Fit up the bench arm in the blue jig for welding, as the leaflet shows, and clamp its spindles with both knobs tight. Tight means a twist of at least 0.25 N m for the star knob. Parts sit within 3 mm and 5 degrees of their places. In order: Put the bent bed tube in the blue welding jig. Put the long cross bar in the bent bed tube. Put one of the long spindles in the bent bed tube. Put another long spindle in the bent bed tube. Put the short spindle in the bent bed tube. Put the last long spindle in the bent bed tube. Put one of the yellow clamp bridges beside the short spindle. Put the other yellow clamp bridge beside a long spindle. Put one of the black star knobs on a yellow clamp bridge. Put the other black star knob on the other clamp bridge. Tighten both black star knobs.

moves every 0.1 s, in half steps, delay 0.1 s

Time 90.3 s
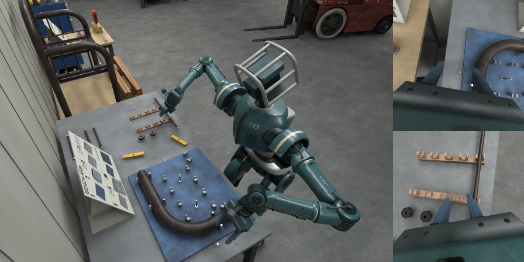C542 R444754580462585537570500571038e513688615 L519740372449583479460499592068e620705370

R511512565499538498500
R504518559499528498500
R499522553502518499500
R494522542502508499500
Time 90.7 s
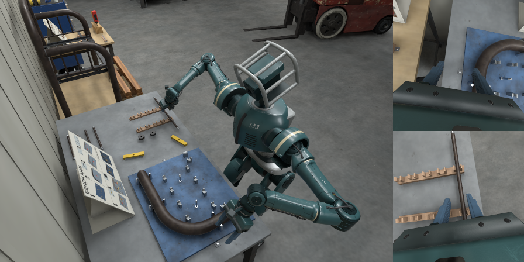C542 R447757594473585545586500551038e515686615 L519740372449583479460499592068e620705370

R491520530
R494512516
hold
hold
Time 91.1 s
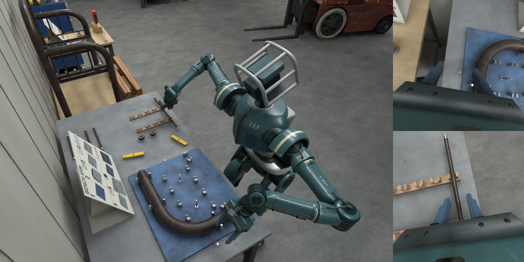C542 R445761601475585547588500548038e516686615 L519740372449583479460499592068e620705370

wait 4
R499500498 L502500499
hold
hold
hold
R493514503499502503497
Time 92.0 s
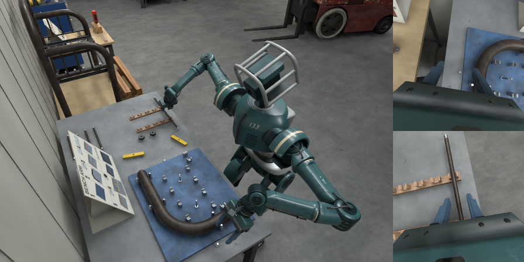C542 R445761600475585547588500548038e515686615 L519740372449583479460499592068e620705370

R487528506499502503497
R488536508
R493536505
R498530501
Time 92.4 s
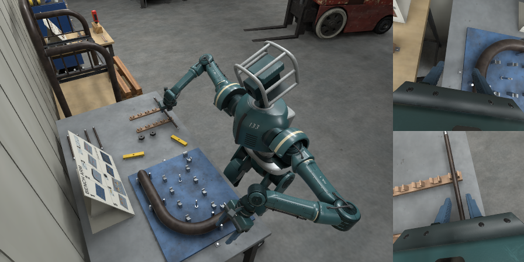C542 R444765601474585547588501547035e513688615 L519740372449583479460499592068e620705370

R500524500
R500514500
hold
hold
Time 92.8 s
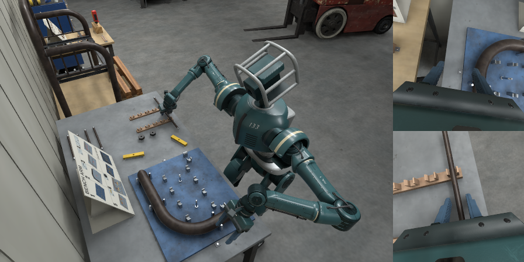C542 R443771601474585546588501547035e511689614 L519740372449583479460499592068e620705370

R500500500500500500465
hold
hold
hold
hold
